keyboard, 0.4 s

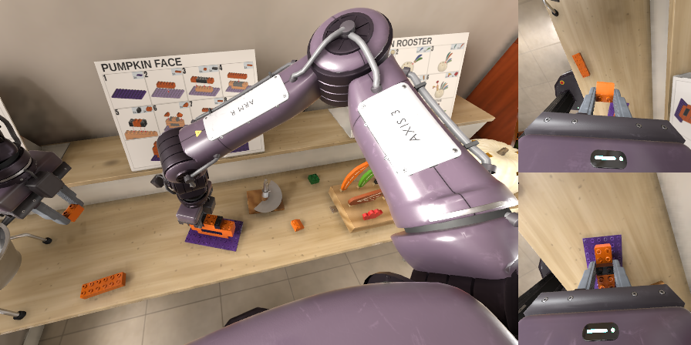R -165 524 275, -10 99 6, 19 -4 98, 30. L -394 371 211, 1 100 0, 12 0 99, 30. Base. Camera 607, 0 76 65, 100 0 0

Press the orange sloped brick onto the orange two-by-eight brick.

R> r1 z26 L> x30
